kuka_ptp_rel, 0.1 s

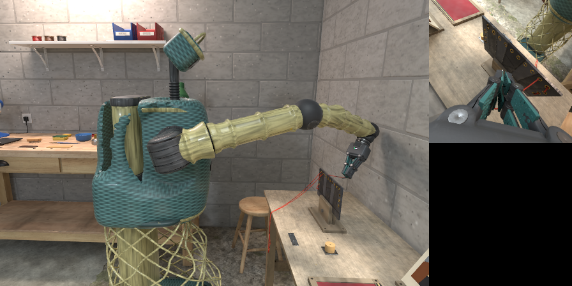R joints 107 -11 44 42 -39 -111 5, 826 103 923, -49 -36 -79, -58 82 -1, 3. Torso joints 545. Base. Camera 271 -1118 1326, -5 98 -22, 100 5 0

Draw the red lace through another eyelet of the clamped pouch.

PTP_REL {A1 0.47, A2 1.84, A3 0.81, A4 2.38, A5 4.27, A6 3.20, A7 9.47}
GRIP(0.0)
